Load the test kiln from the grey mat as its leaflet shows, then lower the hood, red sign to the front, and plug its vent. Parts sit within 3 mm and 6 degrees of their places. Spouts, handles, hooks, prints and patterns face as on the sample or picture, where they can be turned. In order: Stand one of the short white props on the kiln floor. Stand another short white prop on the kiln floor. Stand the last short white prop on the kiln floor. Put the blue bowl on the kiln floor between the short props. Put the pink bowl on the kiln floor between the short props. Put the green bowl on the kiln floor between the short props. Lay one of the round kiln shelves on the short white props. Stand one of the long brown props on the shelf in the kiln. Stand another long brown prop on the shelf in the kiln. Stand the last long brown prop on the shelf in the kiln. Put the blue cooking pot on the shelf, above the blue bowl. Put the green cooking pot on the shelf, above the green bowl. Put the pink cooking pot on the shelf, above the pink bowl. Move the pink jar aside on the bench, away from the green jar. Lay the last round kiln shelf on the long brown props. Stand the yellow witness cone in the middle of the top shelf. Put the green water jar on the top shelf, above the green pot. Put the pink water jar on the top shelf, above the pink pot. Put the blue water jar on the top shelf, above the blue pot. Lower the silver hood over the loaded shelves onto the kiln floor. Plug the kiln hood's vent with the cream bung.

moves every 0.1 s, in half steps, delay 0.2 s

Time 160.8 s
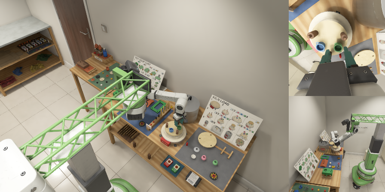C545 R556834507500600500583500556044e484786546

R417508565500482500500e386496493
R415520567500482500500e384498483
R415524567500482502500e388500475
R413524565500484502500e392496469
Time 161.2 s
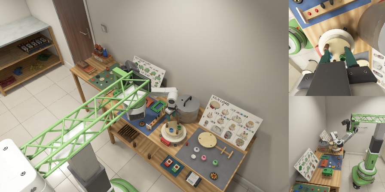C545 R539834521501600500574499568048e460785545

R411524561500484500500e396492463
R409526557500482500500e400492457
R407526553500482500500e408492451
R406524549500482500500
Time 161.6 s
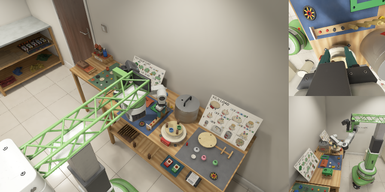C545 R520839534500600500564500576048e437784537

R404524547500482500500
R402526541500482500500
R400526537500484502500e431488439
R398524533500484502500e437484439
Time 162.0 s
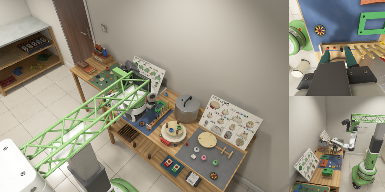C545 R499845545501600500554500584048e419783524

R398524529500482500500e443486437
R396524525500482500500e447490435
R396526525500484500500e455492438
R398530525500486500500e463494442
